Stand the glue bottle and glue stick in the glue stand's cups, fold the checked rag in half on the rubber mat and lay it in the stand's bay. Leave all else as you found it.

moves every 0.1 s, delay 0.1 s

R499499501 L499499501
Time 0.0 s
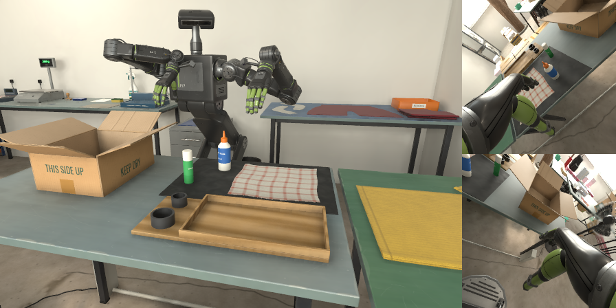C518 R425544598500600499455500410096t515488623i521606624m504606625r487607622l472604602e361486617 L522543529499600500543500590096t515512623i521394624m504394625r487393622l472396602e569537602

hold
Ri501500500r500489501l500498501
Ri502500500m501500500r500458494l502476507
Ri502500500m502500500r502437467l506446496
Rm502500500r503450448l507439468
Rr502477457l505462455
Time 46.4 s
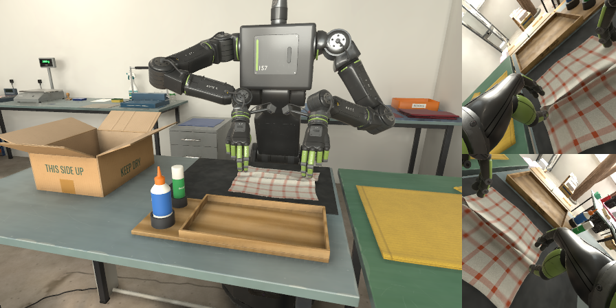C518 R508579474500600500487500401048t515516625i524580626m506578626r490540564l478540557e439509513 L557580458500600500532500595040t514482624i525427627m506426626r490459564l479460557e633552513

Rr500500501 Lr500500501
Li499499499
hold
Ll500501501
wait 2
R500503501 L500503501
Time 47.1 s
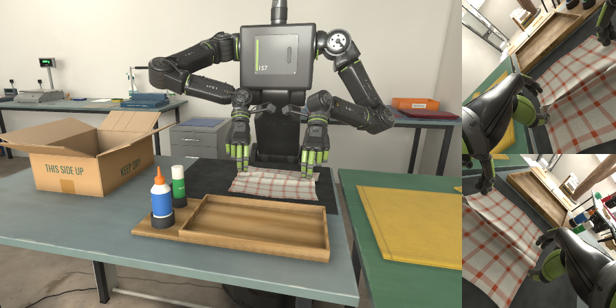C518 R508579474500600500487500401056t515511624i524582625m506582625r490540566l479539560e439509513 L557581459500600500532500595048t515485624i523422625m506422625r490460566l478461560e633552513

R501512501499500500500 L500511500500500501500
R501518501 L500517500
R500518501 L500517500
R500514501 L500513501
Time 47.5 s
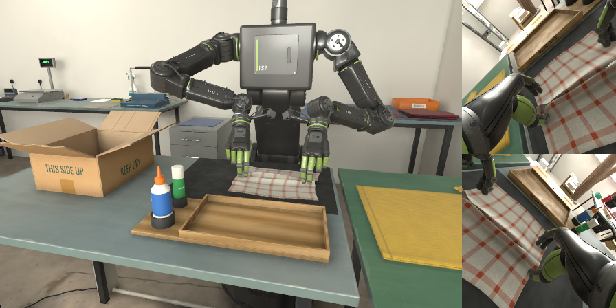C518 R508586474500600500487500401056t515511624i524582625m506582625r490540566l479539560e440513514 L557587458500600500532500595048t515485624i523422625m506422625r490460566l478461560e633552515

R500508501 L500508501
R500503501 L500504501
R500502501 L500503501
R500503501m501500500
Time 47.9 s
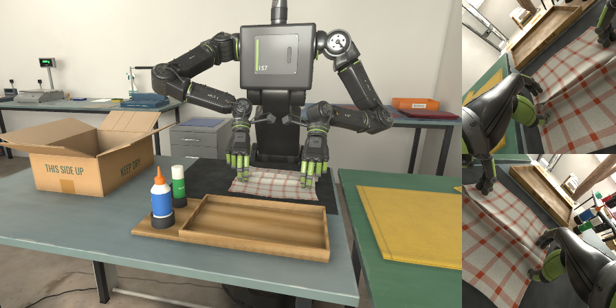C518 R508587474500600499487499401057t515511624i524582625m506582625r490540566l479539560e440514515 L557589458499600500532501595048t515485624i523422625m506422625r490460566l478461560e633553516

L500503501t500499500
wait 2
R500502502t500506500i500495500m500495500 Lt500495500i500505500m500505500
R500502503 L500502502
R500502503i500495500 L501502503i500505500
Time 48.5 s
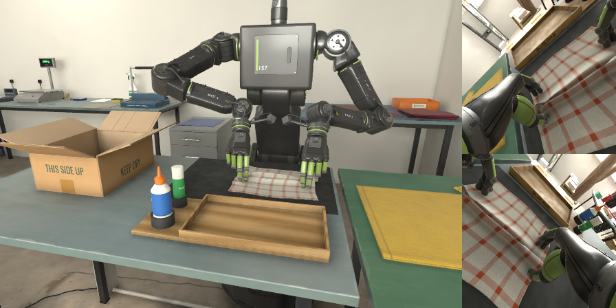C518 R508587474500600499487499401054t515512624i524580625m506581625r490540566l479539560e440514515 L557589458499600500532500595047t515485624i523424625m506423625r490460566l478461560e633553516

R500501503i500495500m500495500 L501502503t500495500i500505500m500505500
R500502504t500505500i500495500 L501502503t500495500i500505500m500505500
Rt501500500i500495500m500495500 Lt500495500i500505500m500505500
R499501504i500495500m500495500 L501502503t500494500i500505500m500506500
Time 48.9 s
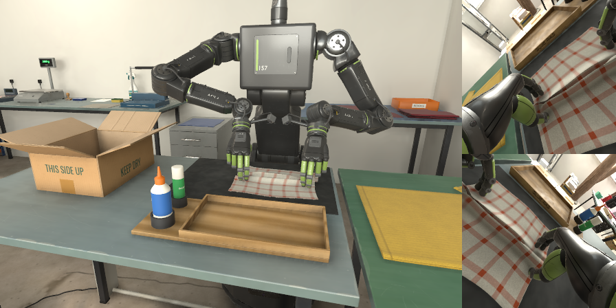C518 R508587475500600499487499401047t514514624i524574625m506578625r490540566l479539560e440514515 L557589459499600500532501595040t515483625i523430625m506426626r490460566l478461560e633553516

R499502504i500495500m500495500 L501502503i500505500
R500502504t500499500i499495500m500495500 L501502503t500493499i500505500m500506499
R500502505i499494500m500495500 L502502504t500493499i500505500m500501499
R501502506i499494500m500495500 Li500505500
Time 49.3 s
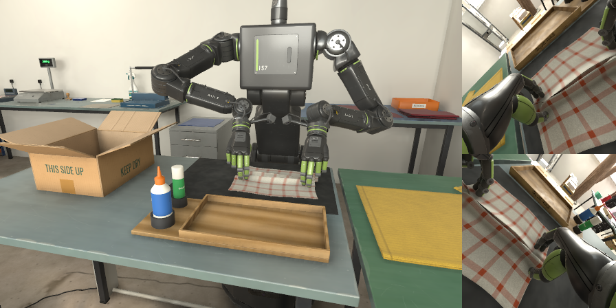C518 R508587475500600499487499401043t515515624i524571626m506573625r490540566l479539560e440515515 L557589459499600500533501595032t514480625i523437625m506429626r490460566l478461560e634553517

R500502506i500493500m500495500 L501501503i500505500
R500502506i500497499m500495500 Lt500495500i500505500
R500503506m500495500 L501502503t500495500i500506499
R501502507m500495500 Lt500496500i500507499
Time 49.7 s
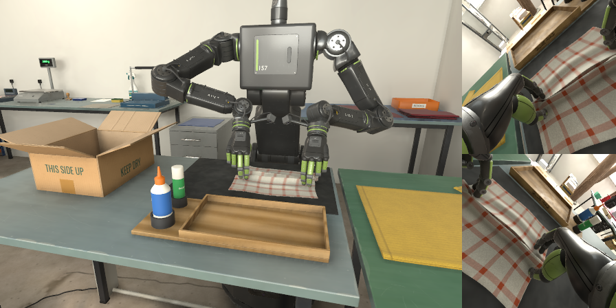C518 R508587476500600498487498401040t515514624i524571626m506567626r490540566l479539560e440515515 L557589460499600499532501595025t515474624i524440626m506428625r490460566l478461560e634553517

R501502507m500494499 L501502505t500496500i500503499
R500502506t500507500i499497500m500496499r500500499 L501502505t500496500
R500502506t501514499i499494499m500494498r500500497l500500498 L501502505t500496500
R500502505t501520497i499491498m499492497 L501502504t500496500
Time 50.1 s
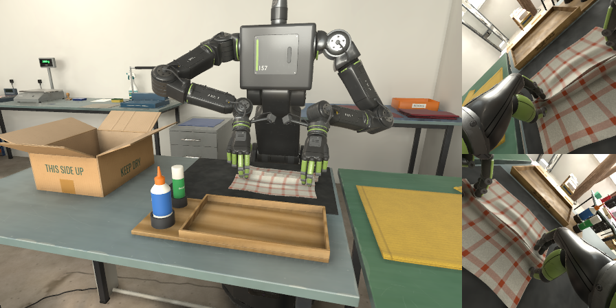C518 R508587477500600499487499401034t515517624i523567625m506565625r490540566l479539560e440515516 L558589460499600499532501595021t515470624i525440626m506428625r490460566l478461560e634553518

Rt502518497i499490498m499492497r500500497l501500497 Lt500496500
R499502500500500500500t502516497i500493498m500493498r500500497 L501503502t500496500
Rt501510498i500495499m500495499l501501497 Lt500495500
Rt501508498i500495499m500495499r500500497
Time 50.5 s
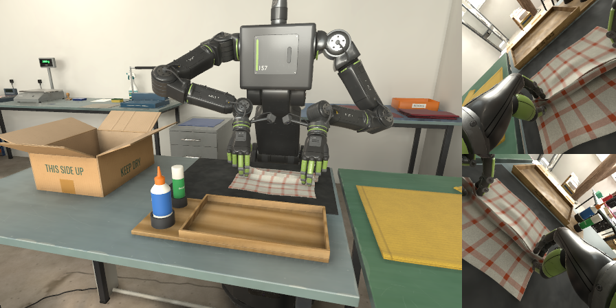C518 R508588478500600500487500401009t516532622i523557623m506555622r490540562l479539556e440516516 L558589461499600499532501595018t514467625i525440626m506428625r490460566l478461560e635553518

Rt500508498m500496500l500500498 Lt501494499
Ri499496500m500496500r500501497l500500498 Lt501494500
Rt500507498i499495499m500495499l500500498
Rt500508498i499494499m500495499r500501498l500501498 Lt501496499i499502500m500501500
